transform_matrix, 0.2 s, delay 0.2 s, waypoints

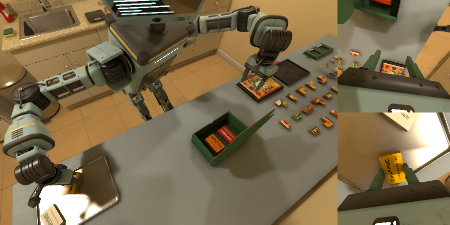R 246 -675 887, 0 -1 -100, -70 -71 0, 51. L 553 160 1072, -1 0 -100, -98 21 1, 70. Base. Camera 643 -470 1584, -41 40 -82, 72 69 -2
right matrix: 0.711 -0.703 0.000 0.246 -0.703 -0.711 -0.006 -0.675 0.004 0.004 -1.000 0.887; gripper: 0.051
left matrix: -0.211 -0.977 -0.007 0.553 -0.977 0.211 0.000 0.160 0.001 0.007 -1.000 1.072; gripper: 0.070
base: 0.000 0.000 0.000

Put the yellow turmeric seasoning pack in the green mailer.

right matrix: 0.711 -0.703 -0.002 0.254 -0.703 -0.711 -0.005 -0.664 0.002 0.005 -1.000 0.966; gripper: 0.049
left matrix: -0.204 -0.979 -0.006 0.554 -0.979 0.204 0.000 0.160 0.001 0.006 -1.000 1.072
